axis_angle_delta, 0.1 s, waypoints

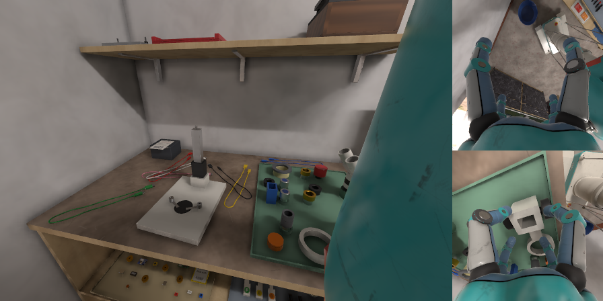R 4 -492 84, 1 -1 -100, 64 77 0, 68, tips 0 -41 123, 41 0 123, 0 40 123, -40 0 123. L 373 303 546, -5 0 -100, 28 -96 -2, 126, tips 0 73 123, 73 0 123, 0 -73 123, -73 0 123. Base. Head -53 24. Camera 131 -73 403, 55 -73 -41, -80 -61 0

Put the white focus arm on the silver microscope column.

right position: -0.2 -0.1 -1.4; rotation: -0.22 -0.13 0.97 0.4; gripper: 7.0; thumb: 0.0 -0.1 0.0; index: 0.0 0.0 0.0; middle: 0.0 0.0 0.0; ring: 0.0 0.0 0.0
left position: 0.1 0.0 0.0; rotation: 0.66 0.27 0.70 0.4
base: 0.1 0.0 0.0
